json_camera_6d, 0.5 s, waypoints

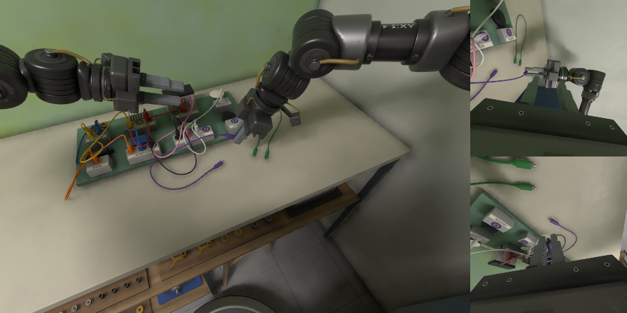R 7 -52 586, -44 50 74, 4 84 -54, 11. L -128 -136 478, 91 2 42, 39 -42 -82, 37. Base. Camera 534, 0 -64 -77
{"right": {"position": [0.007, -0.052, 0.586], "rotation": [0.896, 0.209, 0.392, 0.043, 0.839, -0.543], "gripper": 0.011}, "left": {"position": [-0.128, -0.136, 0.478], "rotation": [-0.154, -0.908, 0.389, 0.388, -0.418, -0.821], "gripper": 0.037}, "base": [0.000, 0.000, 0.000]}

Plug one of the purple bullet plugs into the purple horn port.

{"right": {"position": [0.020, -0.095, 0.575], "rotation": [0.538, 0.516, 0.667, -0.131, 0.832, -0.539], "gripper": 0.000}, "left": {"position": [-0.097, -0.141, 0.494], "rotation": [-0.583, -0.301, 0.755, 0.378, -0.923, -0.076], "gripper": 0.037}, "base": [0.000, 0.000, 0.000]}
